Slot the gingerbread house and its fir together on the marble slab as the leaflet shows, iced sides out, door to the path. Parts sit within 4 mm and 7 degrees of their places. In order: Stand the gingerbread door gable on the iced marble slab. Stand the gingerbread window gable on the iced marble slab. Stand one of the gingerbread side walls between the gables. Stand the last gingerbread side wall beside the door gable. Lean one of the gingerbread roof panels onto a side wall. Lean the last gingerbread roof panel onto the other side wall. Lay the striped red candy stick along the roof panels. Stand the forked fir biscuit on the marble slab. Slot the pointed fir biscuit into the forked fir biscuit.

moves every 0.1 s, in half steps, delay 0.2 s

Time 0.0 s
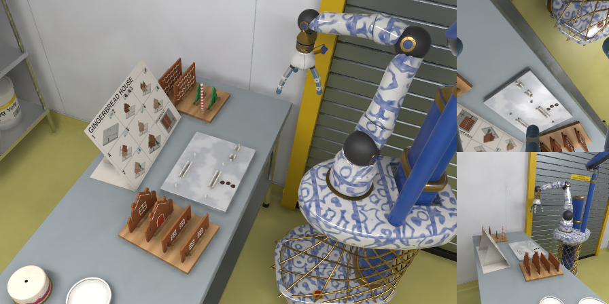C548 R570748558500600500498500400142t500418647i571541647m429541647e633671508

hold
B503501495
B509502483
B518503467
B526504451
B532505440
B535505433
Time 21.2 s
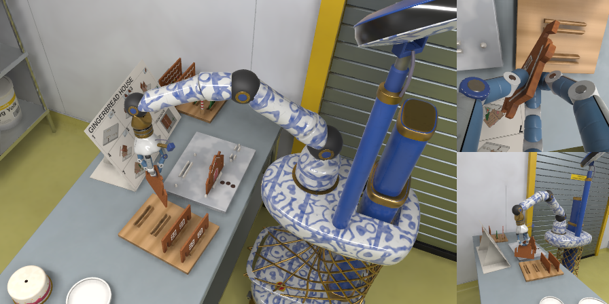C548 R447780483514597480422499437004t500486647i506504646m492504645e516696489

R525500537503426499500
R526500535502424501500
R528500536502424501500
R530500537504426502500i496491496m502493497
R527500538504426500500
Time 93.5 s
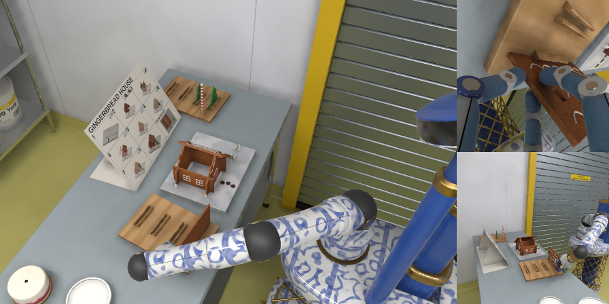C548 R470807419532577555538436567018t500483647i514508647m485509647e524723382

Ri495497500m505497500
Ri495497500m505497500
Rt500501499i499499499m501499499
Rt500506498i494497496m506497496
Rt500510496i489494493m511494493
Rt500511495i486492491m514492491
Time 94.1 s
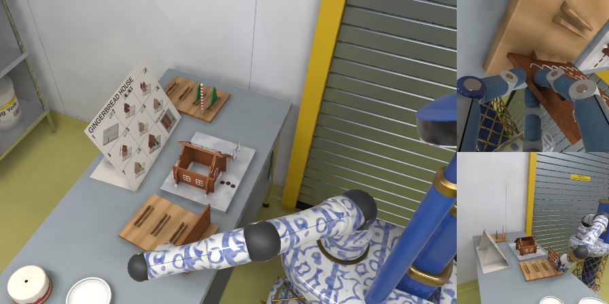C548 R470806419532576556538436566010t500484647i510505647m489506647e524723382

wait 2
R502476501t500512494i483491488m517491489
R502450501498500499500i482491488m518491488
R502424505495494496500i481491488
R505412513491488492500m519491488
R509414524484480487500
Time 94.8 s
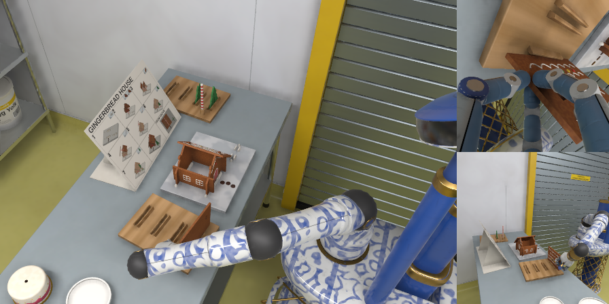C548 R470802419531577556538436567005t500488645i508504646m491504646e525720383

R514428534477474483500
R514450539473470482500
R516468539472468484500
R516482539471466487500
R517488542468466488500
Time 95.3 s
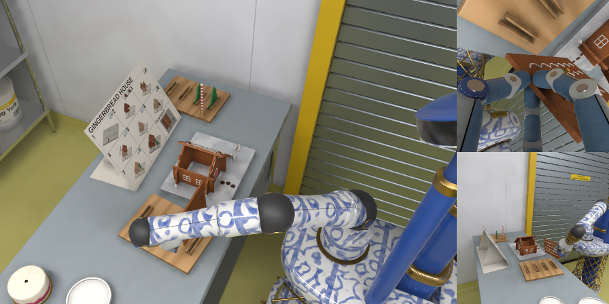C548 R473783426530582548517446583004t500489645i508504646m491504646e530703390

R518490545466468492500
R518490545467468496500i480492487m519492488
R518490545467468501500
R519490547467468505500
R520490550467470510500
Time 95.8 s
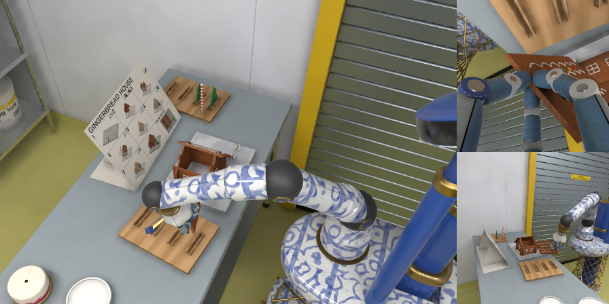C548 R477780437526592531485472595004t500489645i508504646m491504646e535691404

R521488548467470516500
R522488551471470522500
R522488551474472526500
R522490549476474531500i480493487m520493487
R521492548479476534500
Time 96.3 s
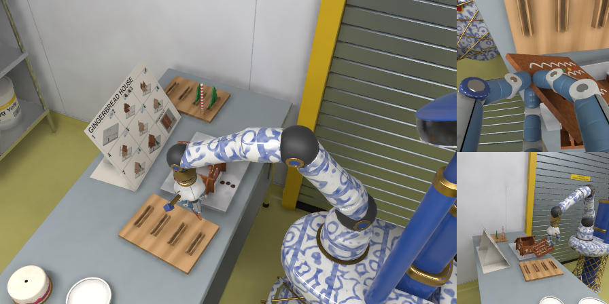C548 R482778449509599508459497591004t500489645i508504646m491505646e545679420

R521490546483478539500
R520490544487478540500
R520492544491480542500
R520494544494480543500
R522494540498482545500t500508496i479493487
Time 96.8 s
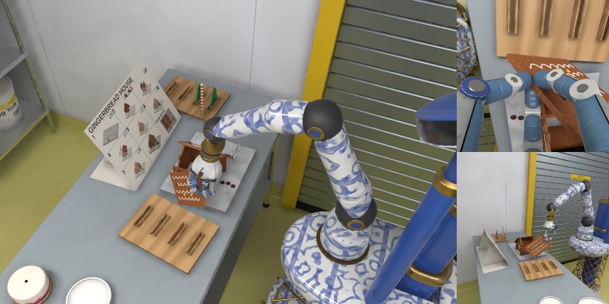C548 R487776460479597488441497580004t500490645i508504646m491505646e559672433

R521494537500482546500
R519496537500484546500
R516498538502484546500
R516500538506484546500i479492486m521494487
R515502535508486547500e497516547
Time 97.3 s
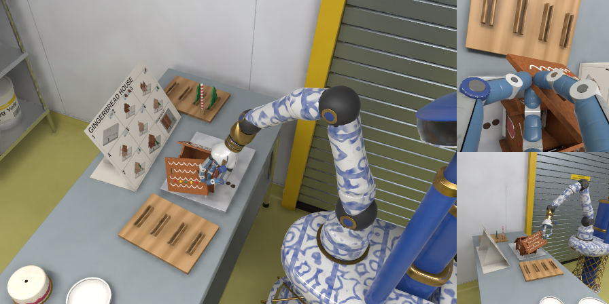C548 R491775470445581479434473570004t500490644i508505646m491505646e570670442

R515508535508486547500
R515516535511486544500
R513540530509490534500
R509560524506494522500
R508558521503498512500t500506497i478492485m522495487
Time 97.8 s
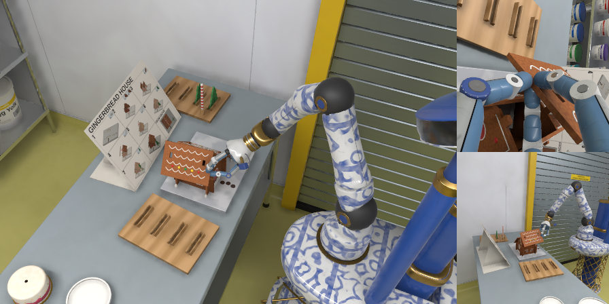C548 R494776479420555475442444559004t500490644i508505646m491505646e569675456

R509540519
R506520511
hold
hold
hold
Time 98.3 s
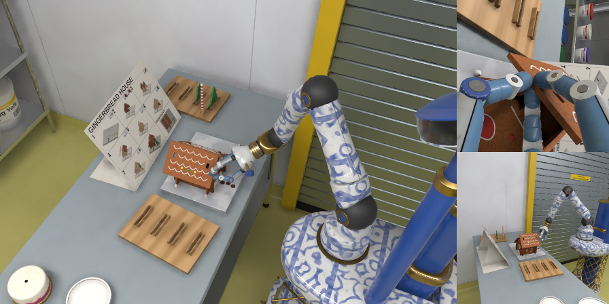C548 R496787485415547474448436556004t500490644i508506646m490505646e564685469

Ri479491485m522496487
R501500498
R501502498494504498500
R502504496492508494500
R502504496488510493500t500505498m523497487
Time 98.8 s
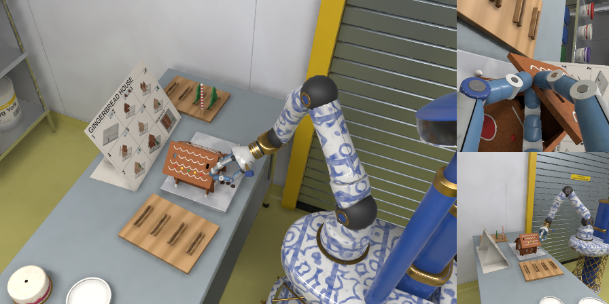C548 R496788484416547474447437557004t500490644i508506646m491505646e564685469

R502504496488512493500
R501504498490510493500
R500502496492508494500
R501502498495506496500
hold
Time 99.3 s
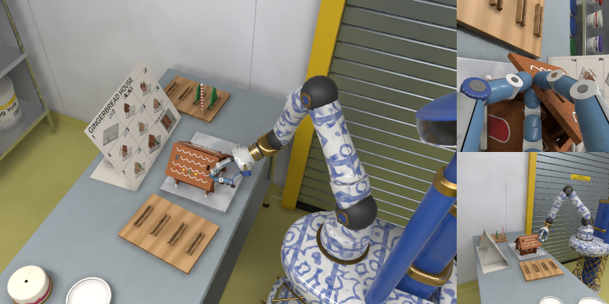C548 R496789484417550477449447567004t500490645i508506646m491505646e564684468

hold
R500498500
hold
R500498504
R500500509500498500500
R502502512
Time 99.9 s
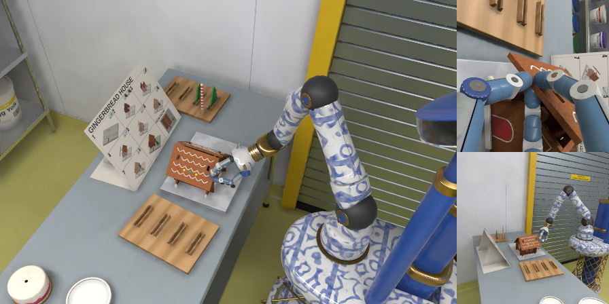C548 R496789483417551478450448569004t500490645i508506646m491505646e564683467

R502502510497498501500
R504502506t500504498i478492485m523497486
R505504504
R503504503
R503504503
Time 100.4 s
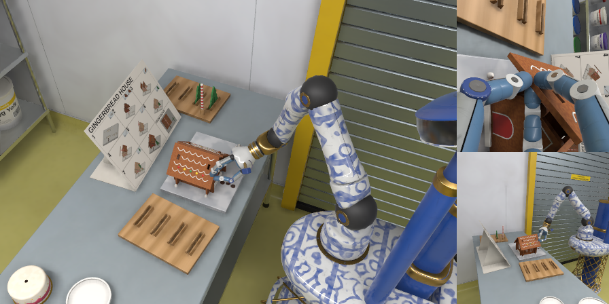C548 R497790486417551476449449569004t500490645i508506646m491505646e564685469

R503504503
hold
R501504503
R501504503
R502504505
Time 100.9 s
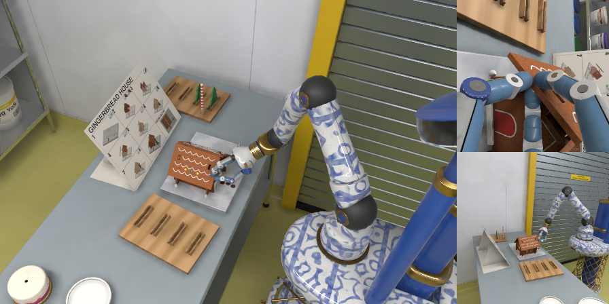C548 R497791486417551476449449569004t500490644i508506646m491505646e564685470

R502504505
R502506505
R502508505
R504508506t500503499
R504508506
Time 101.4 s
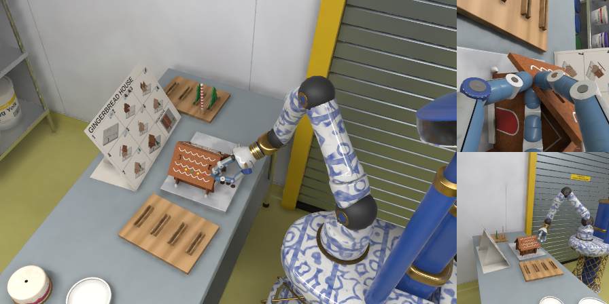C548 R498793488417551476449449569004t500490644i508506646m491505646e563687471

R504508506
R502506505
R502504505
R502504505
R502504505
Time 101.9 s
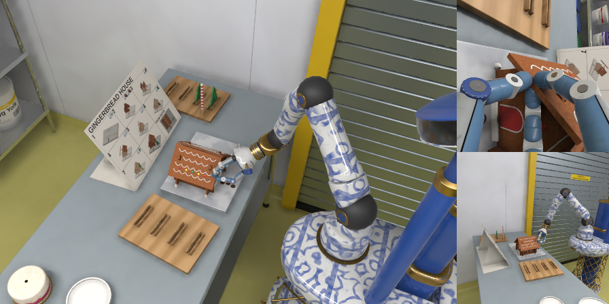C548 R498795489417551476449449569004t500490645i508505646m491505646e563689473

hold
R501500503i477493485
hold
hold
R500500500t500503499
hold
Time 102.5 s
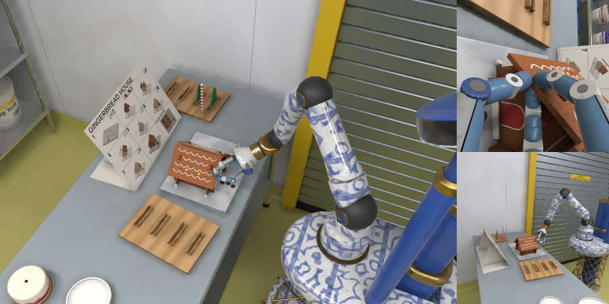C548 R499796490417551476449449569004t500490645i508505646m491506646e563690474

R502502501
R501502503
R500500500m522496487
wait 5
Rt500502499i480492487m519493489
Rt500501500i490497495m510498496
Rt500499500i500501500m500501500
Ri501501500m499501500
Rt500498500i501501500
Rt500497500i501501499m499501499
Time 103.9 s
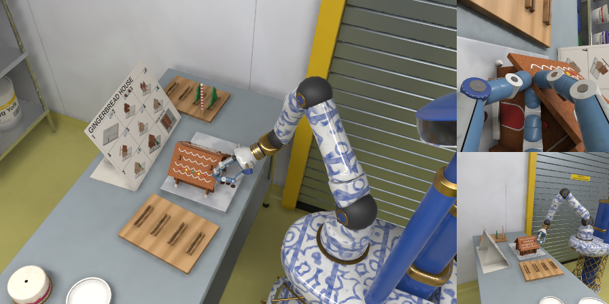C548 R499796490417551476449449569006t500489645i509506647m490506647e563690474

Rt500496500i502502499m498502499
R500500500501500498500i502502499m497503499
Rt500499500m498502500
R500498500500500500500t500499501i503502501
R500498500t500499501i503501501m499500501
Rt500498501
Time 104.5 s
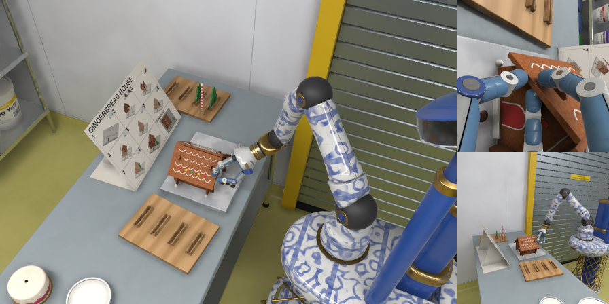C548 R499796490418551476448449569014t500485645i512508646m487508646e563689474

hold
Rm499500500
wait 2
R514492504t500499500
R535480511
R558466527500504500500
R575456543498508499500t500499500i501501500m499501500
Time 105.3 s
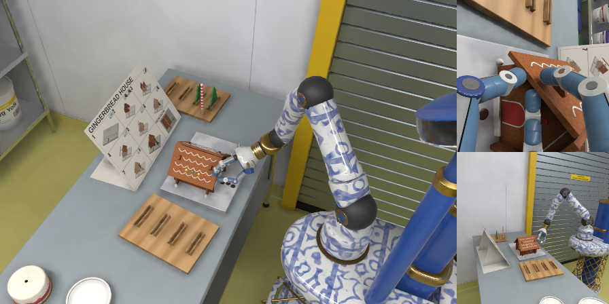C548 R501795491417551476449449569018t500483646i515509647m485509646e563689474

R573458569496518500500t500493500i506503500m494503500
R558468593493532501500t500488500i511506500m489506500
R529486610490542502500t500489500
R501502618487550505500
R481516620486554512500
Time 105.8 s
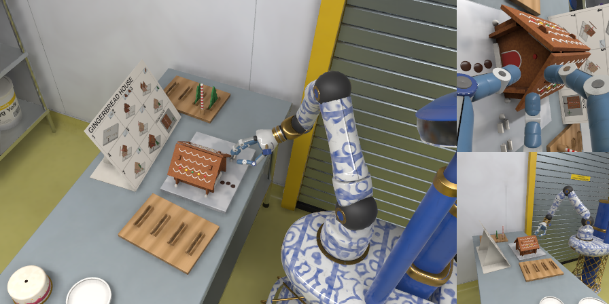C548 R517785508414550489462452579033t500474646i521512647m479512646e573684473

R470522620486554518500m499501500
R466526618486552522500
R464526618486550527500
R464526618486548533500
R464526618486546538500
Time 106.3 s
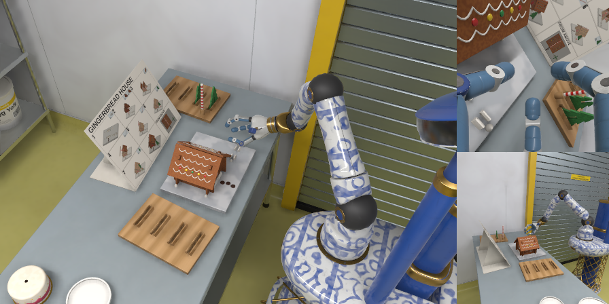C548 R511790540411539523507462592043t500470646i526515647m474515646e572694483

R464528618486542542500
R463528617487538545500
R461526610488532543500
R461522601491526540500
R465516576494518530500
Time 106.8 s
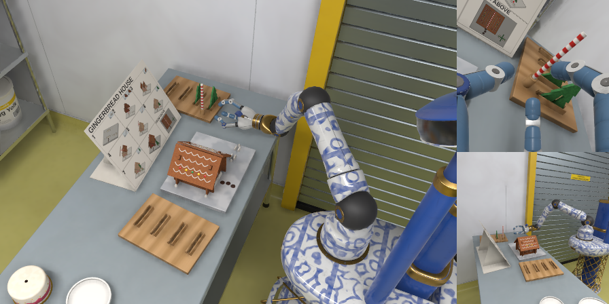C548 R500796575415511552551488585044t500470646i526515647m474515646e570723499

R470510550497512518500
R481502524498506510500
R492502509
hold
hold
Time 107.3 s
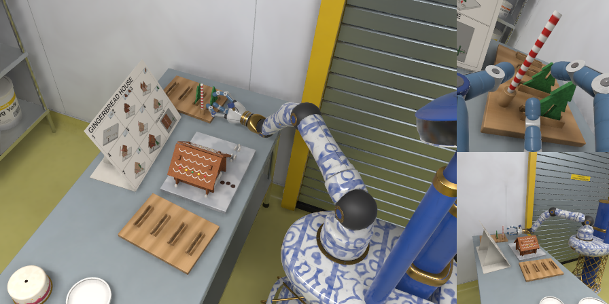C548 R494798587419500558558500581044t500470646i526515647m474515646e568737502

hold
hold
R484496506
R469494515501500498500t500502500i497498500m502499500
R462494523t500504500i495497500m504498500
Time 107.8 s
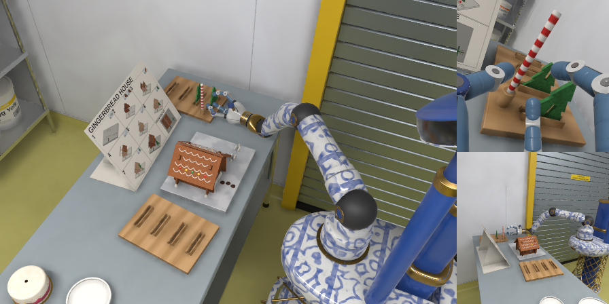C548 R494798588419500559559500581044t500470646i526515647m474515646e568737502

R464496524t500504500
R469498521498500499500t500504500i496498500m504498500
R475500518t500501500i498499499m501499500
R485500509t500504499i494497498m505497498
Rt500501500i499500500m501499500
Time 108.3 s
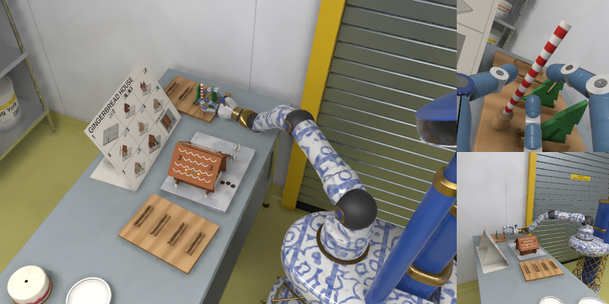C548 R485797593419501558558499581034t500475646i521512647m478513646e564744501

R500498500i498499499m502499499
Rt500503499i495497498m505497498
Rt500504501i497498501m503498501
Ri498499501
Rt500503501i499499502m501499502
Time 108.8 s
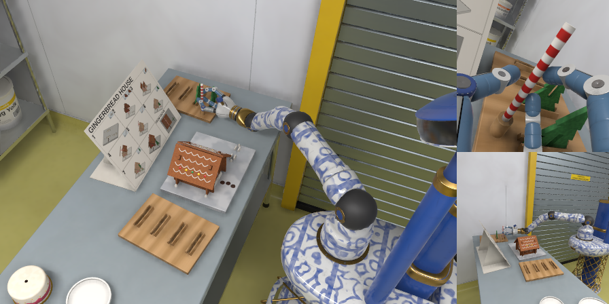C548 R484797594419501559559499581025t500478646i516509645m482510645e563746501

Rt500505500i496498500m503498500
Rt500506500m505497500
Rt500505500i495497500
Rt500501500i496497500m504498500
Ri501500500m505497500
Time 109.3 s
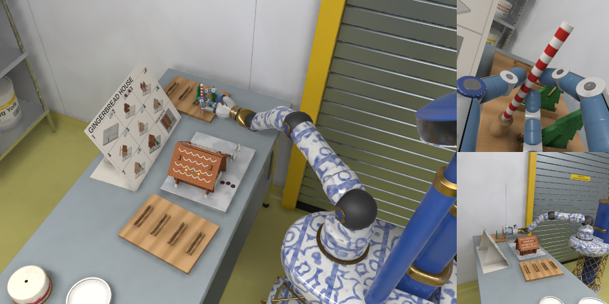C548 R484797594419501559559499581015t500484647i513508647m486508647e563746501

Rt500500499i501500499m505497499
Rm505497499
Rm505496499
Rm505496499
Rm505496499
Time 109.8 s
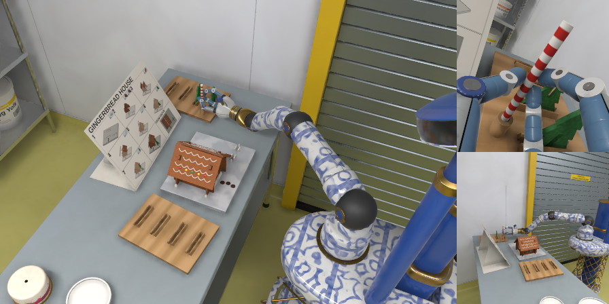C548 R484797594419501559559499581012t500483647i512507646m491506647e563746501

Rt500503499i498499499m503497498
Rt500507497i494496497m506495495
Rt500508496i492495496m507494494
Rt500507497
hold
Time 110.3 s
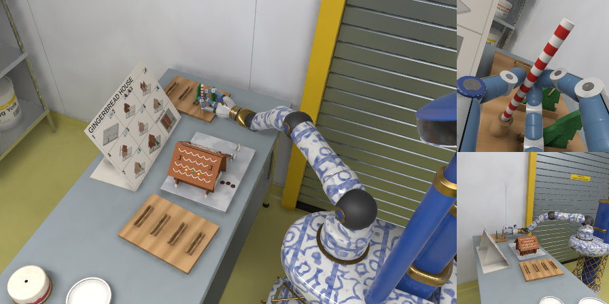C548 R484797594419501559559499581006t500484646i510506645m495505646e563746501

Rt500506498
hold
R500496500
R500476500
R501452498
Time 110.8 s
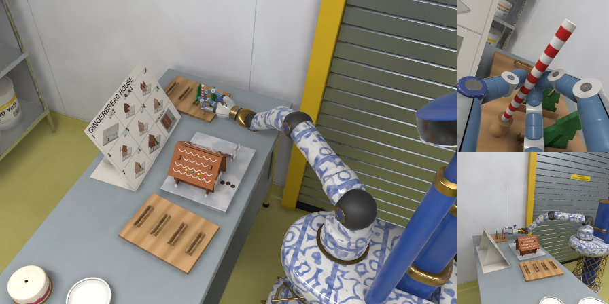C548 R484797594419501559559499581004t500486646i509505645m496504645e563746501

R501426492496498498500m506495497
R500410480492492494500t500504498
R496418448476482485500i496498498
R495442417458472475500t500504498i495498498m507495496
R494464397450466470500
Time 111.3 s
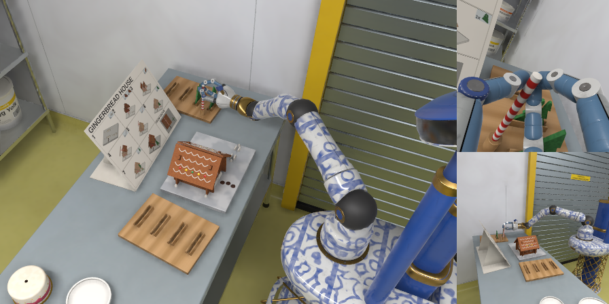C548 R483781591417506556556501583002t500489645i508504644m495504646e564731499

R495480391450466465500
R491488389454468460500
R491488394459472458500t500496503i503504503m499500501
R496494433473482471500t500500503i499502503m501499501
R500498476t500501502
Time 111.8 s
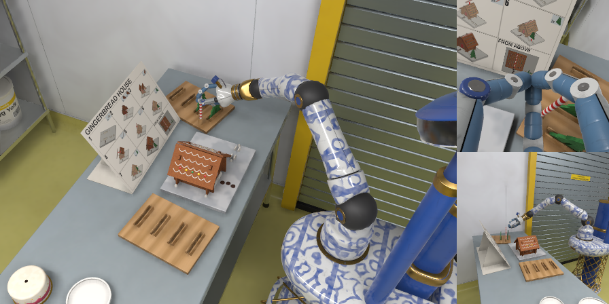C548 R482775563415548522536524590000t500490644i508502644m495503646e565704488

Rt500505500i496499500
R500500500500500500500t500506499i495497499
Rt500503499i497499498m503498498
Rt500504498i494497497m507496496
Rt500504498i493497497
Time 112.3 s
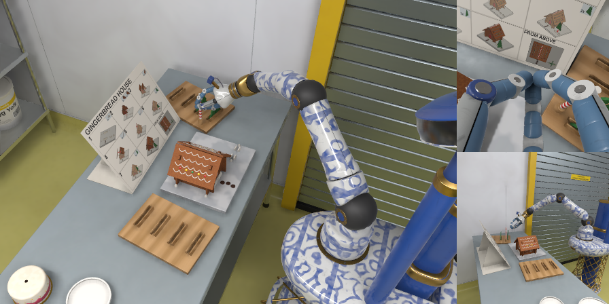C548 R482775557419556514534528590000t500492647i508504648m494504648e562700484

R507510505505500498500t500502498i495498497m504497497
R518528514516500494500t500495500i503502499m496502499
R530550526527500492500t500488500i510506499m489506499
R541566535536498487500t500487500i512507500m487508499
R547574538539498484500
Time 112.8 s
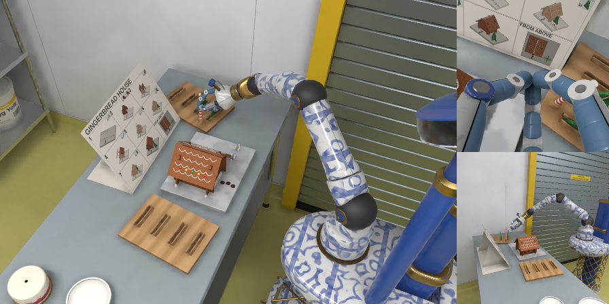C548 R484779559420557518535520591002t500489647i508504646m493504647e563701485

R547576538539498484500
R546578540540500483500
R546580540540500483500
R539580536538500484500
R534580537533500484500
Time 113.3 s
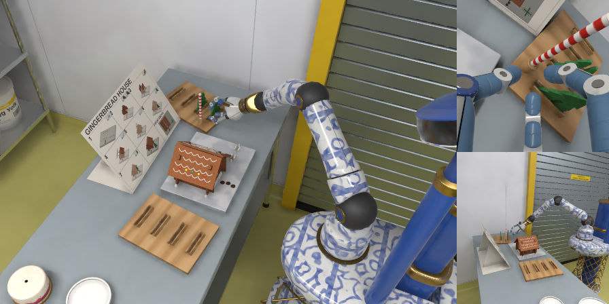C548 R496799570427558537533483593028t500478647i519511647m481511646e567707491

R523570532525500487500
R508552523517500492500
R501530513
hold
R499500502503502499500
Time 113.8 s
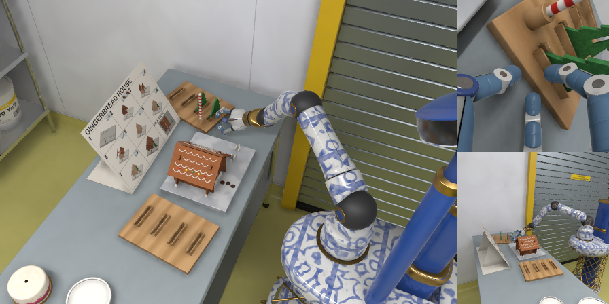C548 R502816578433556549529459586028t500478647i519511647m481511646e565721496

hold
hold
hold
R493502501
R487506505
R487506510
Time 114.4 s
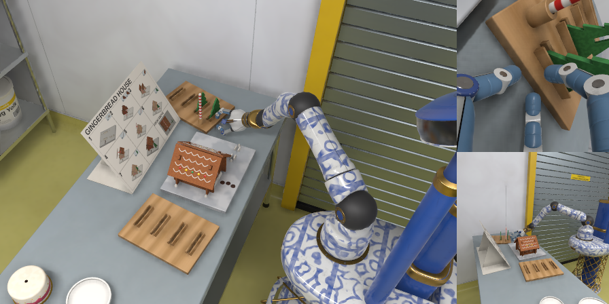C548 R502817579434555550530458586028t500478647i519511647m481511646e564722496

R490504513500498500500
R494502515500496500500
R495502517500494500500m499501501
R493500521499494502500m499503502
R493498521499494502500m498504503
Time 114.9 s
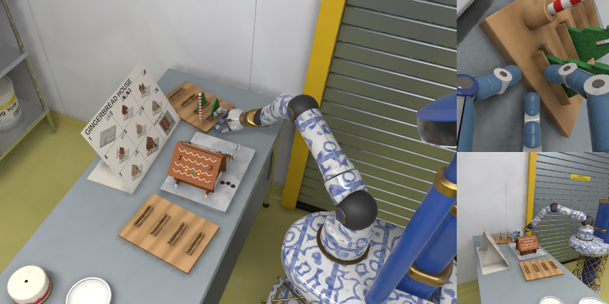C548 R500818581433556550529458586027t500478647i519511647m482509645e563725497

R496500520500494500500m498505503
R498500521500494500500
R499500522500494500500m498506502
R499500522502494501500m497506502
R497500523502494501500m497507502
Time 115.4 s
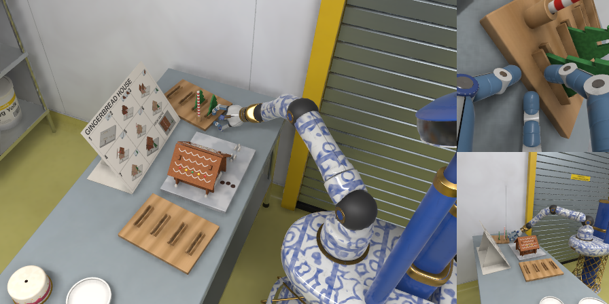C548 R499818586431556545524458588027t500478647i519511647m482508646e564731499

R497500523500494500500m498507502
R498498521500494500500
R498498521501494503500m499506502
R498500521501494503500
R497500518502496501500m500506501
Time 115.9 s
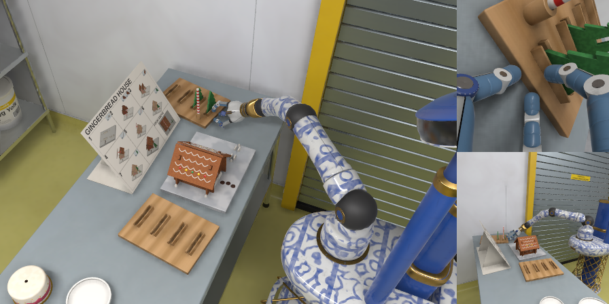C548 R499818591429556542519458589029t500478647i519511647m480510647e564738500

R497500512
R498500506m501506500
hold
hold
Rm501505500
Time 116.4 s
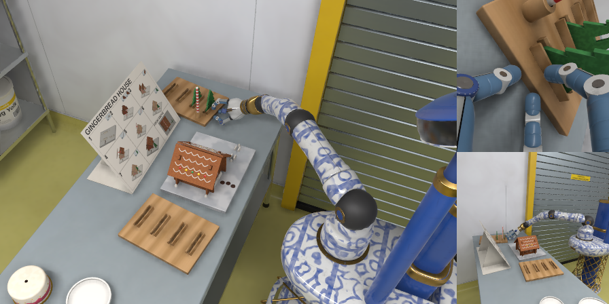C548 R499818594427556540517458589029t500478647i519511647m480512647e564744501

R497498501500498500500
Rm502504500
hold
hold
R500496500501500503500t500499500i501501500
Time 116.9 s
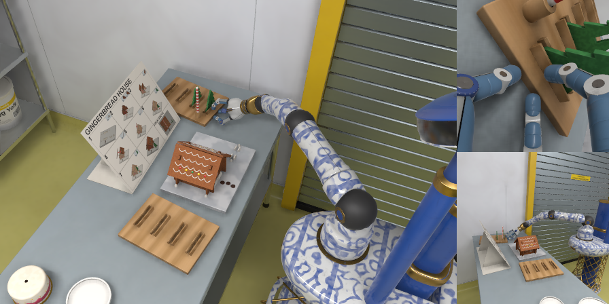C548 R498818594427556539516458589029t500478647i519511647m480512647e564744501

R508484491501504507500t500494500i505503500m496507500
R515470480499510513500t500492500i507504500m494508500
R504460467498520530500m493503500
R485456459495530546500t500497500m496499500
R474452454494532559500m499497500e532466503
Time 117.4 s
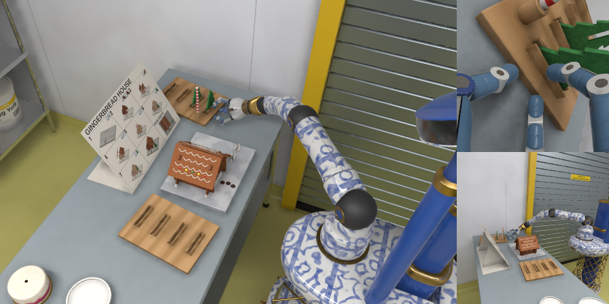C548 R500815593426552542521459589038t500473647i523513647m478517647e567737501

R472448455494530565500m500497500e514488502
R471452466494526565500
R471460477496520559500
R469472491499510543500
R471484501500504526500
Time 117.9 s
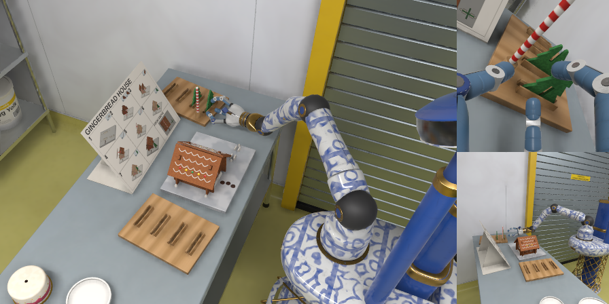C548 R494801582422516561559485579044t500470647i526515647m474515647e573729502

R483492504501502513500
R495498502500500504500
hold
hold
R487500510t500503500i497499500m503498500
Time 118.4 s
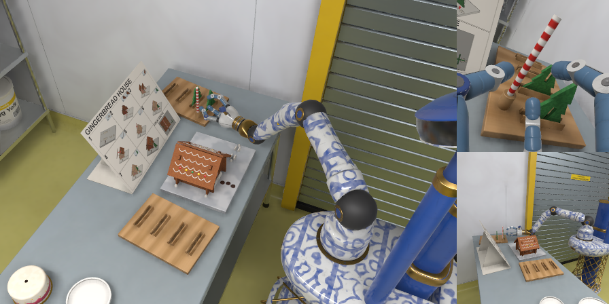C548 R489797582424500565565500576044t500470647i526515647m474515647e572735502

R474498519502500501500t500505500i495497500m505497500
R467500525t500505500
R468500528t500505500i495497500m504498500
R472498525t500503499i496498498m505497498
R479500519t500502500i498499500m502499500
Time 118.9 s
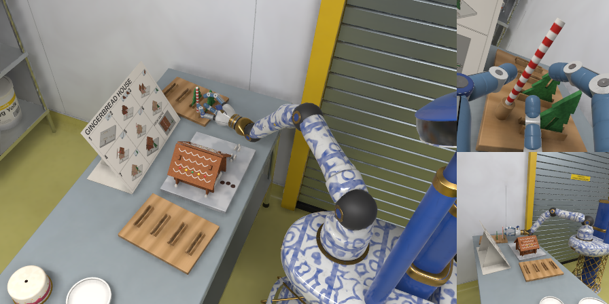C548 R484797585424499565565499576036t500474647i523513647m478513647e569739502

R488498508
hold
R500498500
Rt500503500i497499500m503499500
Rt500505500i495497500m505497500
